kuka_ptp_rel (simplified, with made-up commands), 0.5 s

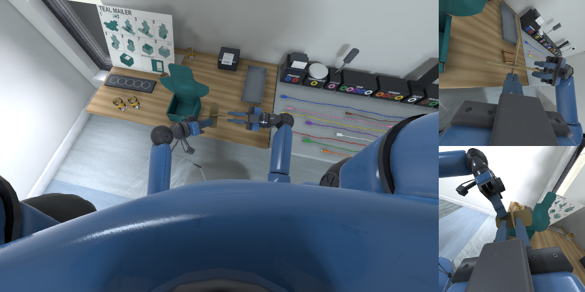R joints 18 -5 104 88 -93 -110, 450 -99 968, 26 97 -4, 85 -21 49, 19. L joints -12 -11 124 43 -69 -6, 450 -8 945, 45 -75 -49, -49 -66 57, 1. Torso joints 662. Base. Camera 87 -7 1562, 37 -5 -93, -12 -99 0

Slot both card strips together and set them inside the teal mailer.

R: PTP_REL {A1 9.84, A2 -2.45, A3 13.59, A4 -14.66, A5 -6.81, A6 19.90}
R: GRIP(33.7)
L: PTP_REL {A1 1.72, A2 5.50, A3 -0.18, A4 -9.99, A5 -9.76, A6 0.83}
L: GRIP(0.3)
